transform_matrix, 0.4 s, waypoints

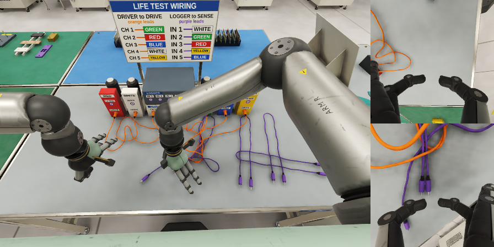R 377 25 37, -13 -3 -99, -70 -70 11, 20, tips 0 -20 129, 23 100 132, 0 18 131, -23 100 132. L 376 309 134, 17 16 -97, -93 35 -10, 24, tips 0 21 129, 23 -102 129, 0 -20 131, -23 -103 129. Base. Head -2 53. Camera 129 -1 689, 60 -2 -80, -3 -100 0
right matrix: 0.699 -0.704 -0.130 0.377 -0.712 -0.701 -0.031 0.025 -0.070 0.114 -0.991 0.037; gripper: 0.020; thumb: 0.000 -0.020 0.129; index: 0.023 0.100 0.132; middle: 0.000 0.018 0.131; ring: -0.023 0.100 0.132
left matrix: -0.319 -0.933 0.165 0.376 -0.924 0.345 0.165 0.309 -0.211 -0.100 -0.972 0.134; gripper: 0.024; thumb: 0.000 0.021 0.129; index: 0.023 -0.102 0.129; middle: 0.000 -0.020 0.131; ring: -0.023 -0.103 0.129
base: 0.000 0.000 0.000
head: -0.033 0.927

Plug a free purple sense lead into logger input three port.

right matrix: 0.817 -0.563 -0.126 0.378 -0.572 -0.819 -0.049 0.026 -0.075 0.112 -0.991 0.016; index: 0.023 0.104 0.128; middle: 0.000 0.019 0.131; ring: -0.023 0.104 0.128
left matrix: -0.319 -0.933 0.166 0.376 -0.924 0.345 0.165 0.310 -0.211 -0.100 -0.972 0.134; gripper: 0.023; thumb: 0.000 0.022 0.129; middle: 0.000 -0.021 0.130; ring: -0.023 -0.102 0.129
